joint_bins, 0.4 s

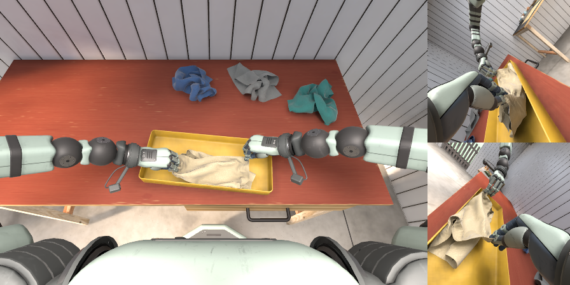R joints 100 62 47 126 8 -3 -106, 373 -104 937, 2 30 -95, 34 90 29, 0, tips 11 40 104, 19 41 105, 3 38 105, -10 38 102. L joints 106 63 32 125 -2 -19 -129, 338 117 936, 9 -41 -91, 1 91 -41, 0, tips 11 -35 104, 18 -42 105, 4 -35 102, -11 -38 102. Torso joints 801. Base. Head 0 62. Camera 118 0 1515, 47 0 -88, 0 -100 0

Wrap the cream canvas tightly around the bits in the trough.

151 138 128 145 149 119 138 0 128 128 128 128 128 128 128 128 128 128 128 128 131 130 126 129 132 125 131 0 128 128 128 128 128 128 128 128 128 128 128 128 128 128 128 128 128 128
